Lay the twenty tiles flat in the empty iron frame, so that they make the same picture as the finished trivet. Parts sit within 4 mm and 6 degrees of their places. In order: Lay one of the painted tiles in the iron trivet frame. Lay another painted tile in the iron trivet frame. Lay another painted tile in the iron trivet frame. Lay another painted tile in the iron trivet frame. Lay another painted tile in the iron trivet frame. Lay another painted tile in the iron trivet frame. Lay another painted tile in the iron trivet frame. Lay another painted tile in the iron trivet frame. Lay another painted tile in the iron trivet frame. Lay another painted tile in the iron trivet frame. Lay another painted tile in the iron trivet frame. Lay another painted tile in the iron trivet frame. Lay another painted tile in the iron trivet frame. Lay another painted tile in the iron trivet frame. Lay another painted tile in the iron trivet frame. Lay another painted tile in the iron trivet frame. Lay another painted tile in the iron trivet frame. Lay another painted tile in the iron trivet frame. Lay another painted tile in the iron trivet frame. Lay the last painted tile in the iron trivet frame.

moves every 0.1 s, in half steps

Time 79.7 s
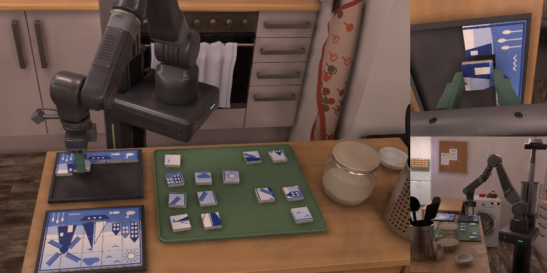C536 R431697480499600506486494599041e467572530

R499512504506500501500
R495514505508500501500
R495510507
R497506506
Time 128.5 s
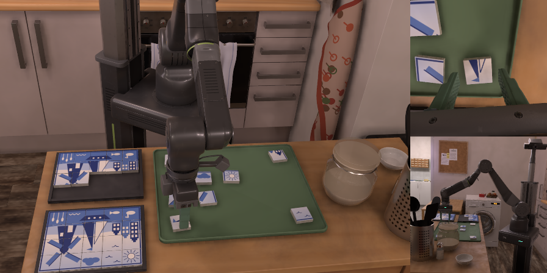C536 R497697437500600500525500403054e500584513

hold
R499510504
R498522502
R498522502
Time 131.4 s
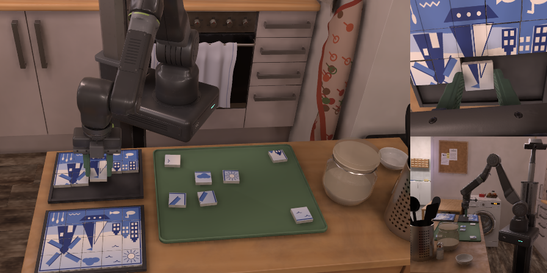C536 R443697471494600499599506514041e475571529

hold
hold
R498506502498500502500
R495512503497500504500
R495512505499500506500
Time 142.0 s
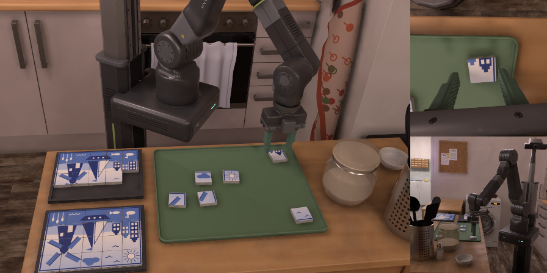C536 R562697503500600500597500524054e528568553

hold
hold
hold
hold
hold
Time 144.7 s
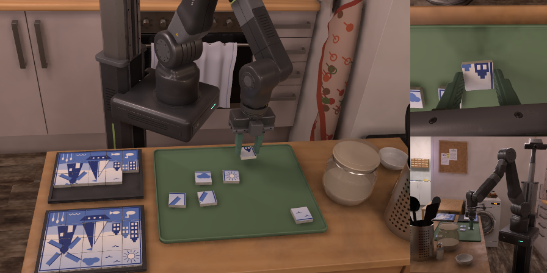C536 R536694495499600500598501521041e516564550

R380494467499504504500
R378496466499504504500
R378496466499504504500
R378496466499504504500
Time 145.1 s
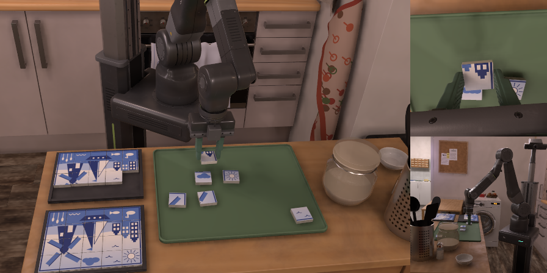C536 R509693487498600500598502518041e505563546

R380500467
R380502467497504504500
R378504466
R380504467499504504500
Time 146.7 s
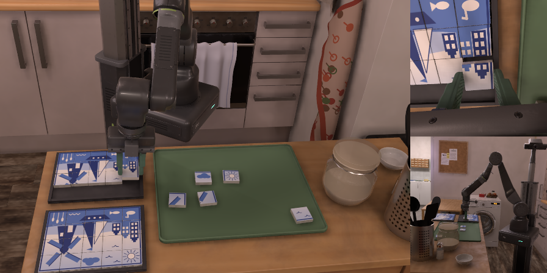C536 R463698474493600499599507514041e485569532

R499514504499498506500
R499510506497500506500
R499506508
R499506506500500502500
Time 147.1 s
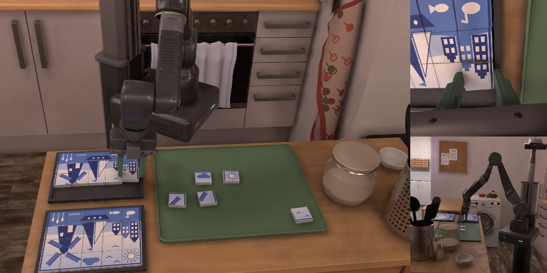C536 R462700475490599498598510514041e486569531

R499504504500500502513
hold
hold
hold
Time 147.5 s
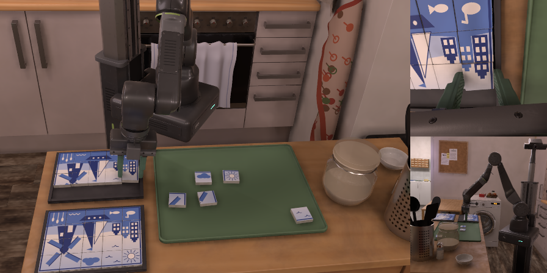C536 R462701475489599498598511514051e486569530

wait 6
R502500500
hold
R502500502
hold
hold
R504486501
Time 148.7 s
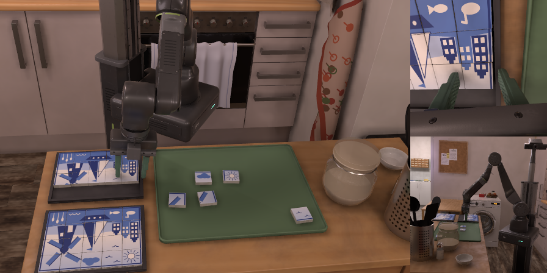C536 R463700475489599498598511514054e486570530

R508476499500496500500
R517474492502482498500
R529478484504464499500
R540482475507446497500
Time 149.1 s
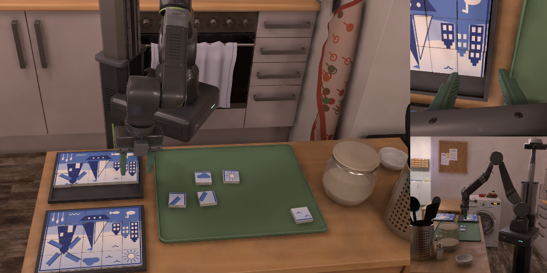C536 R467695472491600498594509533054e487568533

R551486471507432495500
R557492466507422495500
R562494464505416495500
R564498463505414495500
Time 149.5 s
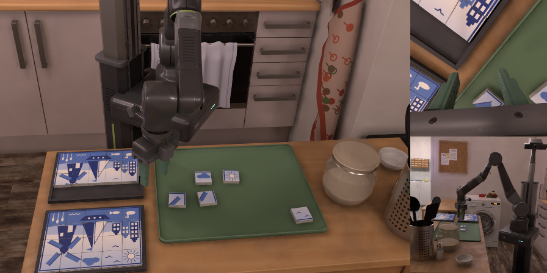C536 R480694464495600499558503581054e492570530

R562500462503414494500
R557504468503424494500
R546506472503436494500
R535512481501452496500
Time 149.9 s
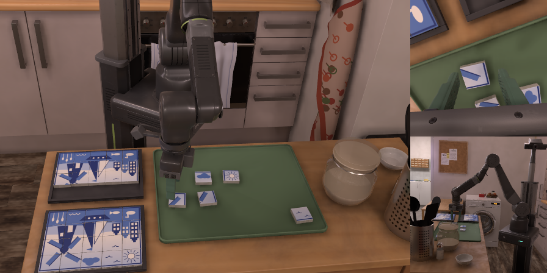C536 R492695457499600501508500600054e497573526

R522514489498468498500
R511508495
R502502500500496500500
hold
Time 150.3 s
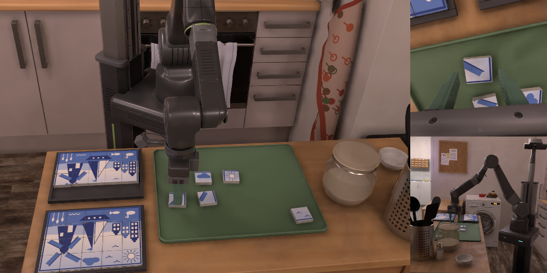C536 R494697456500600500497500600054e498575524

hold
hold
hold
R497498504
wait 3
R500510502
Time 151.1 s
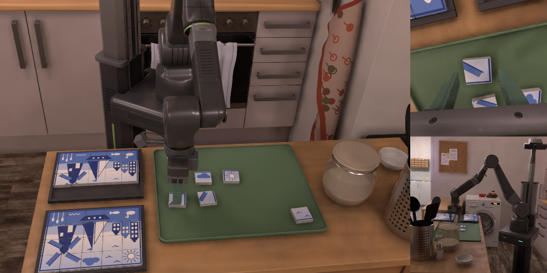C536 R494697456500600500498500600054e498575523

R500522502
R500522500
R500514500500500500483
R500508502
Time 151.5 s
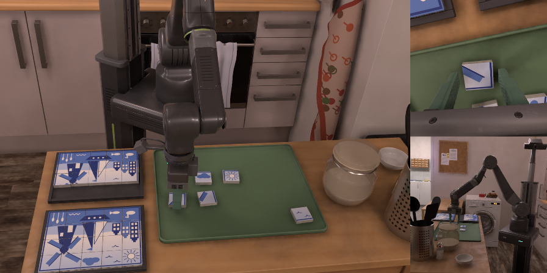C536 R494701456500600500498500600054e499577521

hold
hold
hold
hold
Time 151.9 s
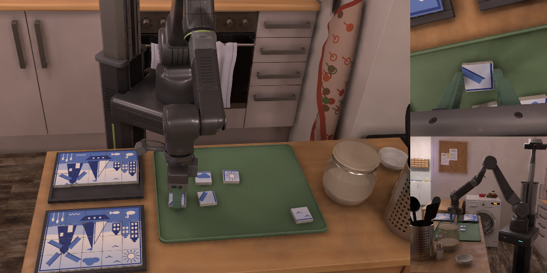C536 R494702456500600500498500600041e499577521

R500494502
R498480502500500500496
R493468503500502500500
R481472503500520500500
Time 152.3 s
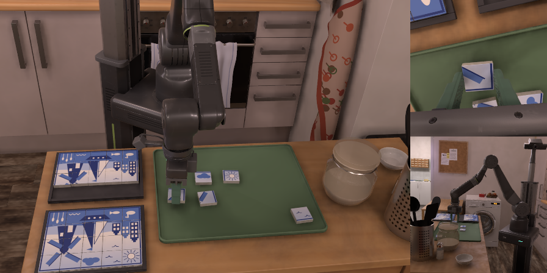C536 R492697456500600500500500600041e498575523

R465482503498540500500
R451488503500558500500
R441490506500574500500
R433490504500586500500
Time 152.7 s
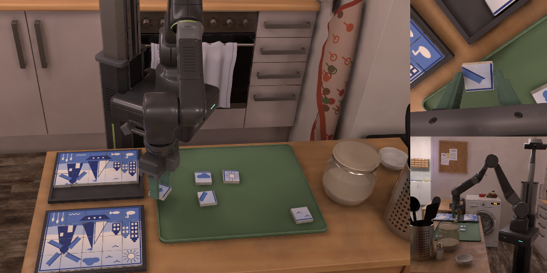C536 R479695456500600500555500584041e491574524

R427492504500592500500
R425494503500592500500
R424494505500594500500
R424494505500594502500
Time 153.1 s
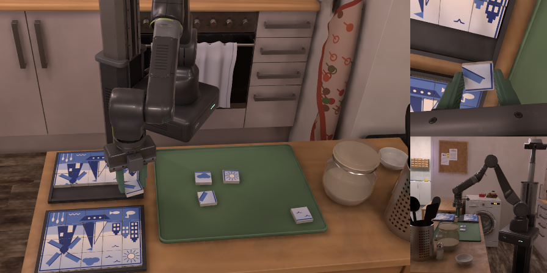C536 R464694457500600500594500535041e485574524

R425498503500594502500
R427500504500594500500
R427500504500594500500
R427500504500594502500
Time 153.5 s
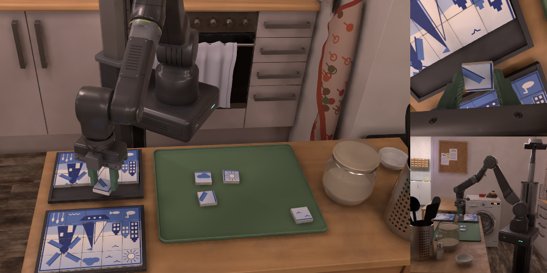C536 R447694457500600500593500464041e477575523

R427502504500594502500
R425504503500594500500
R427506504500592500500
R435506505500584502500
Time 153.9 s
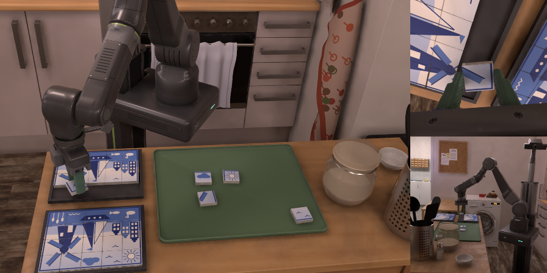C536 R431695457500600500548500412041e468578521

R447506504500570502500
R461508503498550500500
R475510503498534500500
R490506503500518502500
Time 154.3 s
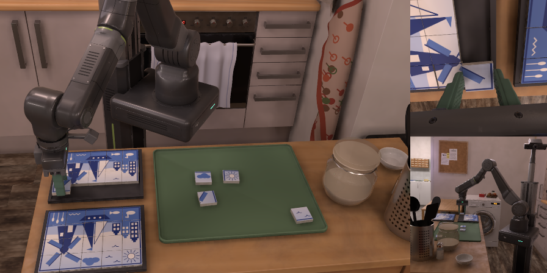C536 R423697458500600500515500401041e463581519

R498502502
R502500500500500500500
R502498500
R502498500
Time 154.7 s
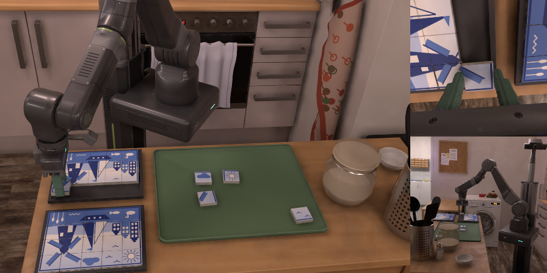C536 R423698458500600500514500401041e462581519

R502506502
R501512504
R497510506
R495504507
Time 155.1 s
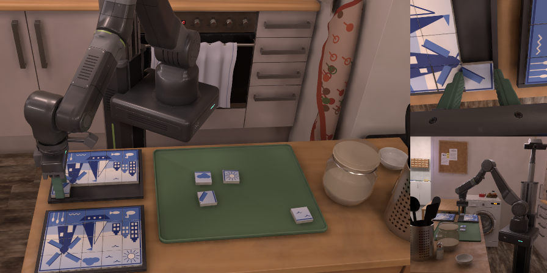C536 R422700458500600500514500401041e462582518

R497502506506500501500
R502502502514500502500
R502504500516500502500
R502506500514500502513
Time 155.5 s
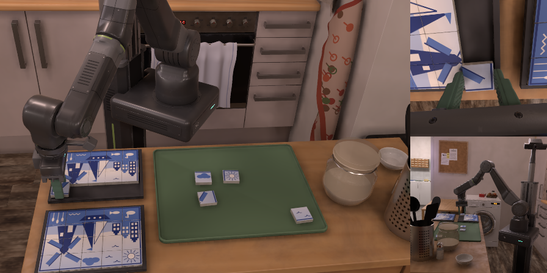C536 R422700459498600509514509401041e462584516

hold
hold
hold
hold
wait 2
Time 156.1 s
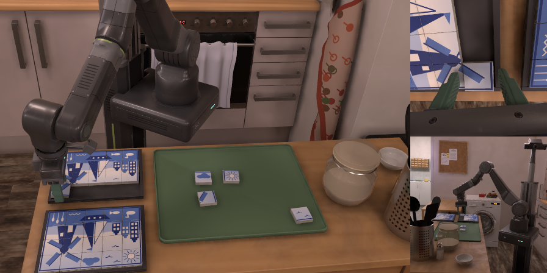C536 R422701458498599511514511402054e462585514

hold
R504500501
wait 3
R502484502
R502472502500500500460
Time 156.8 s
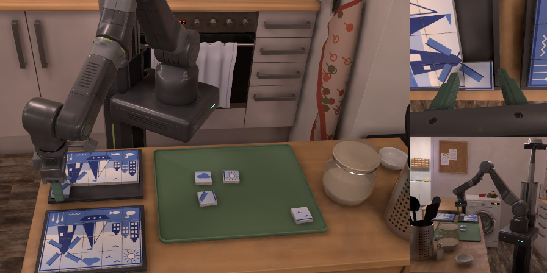C536 R422699458498599511514511402054e462585515

R502478502494500499460
R500492500488502498460
R500500500486502498500
R502506502486502498500
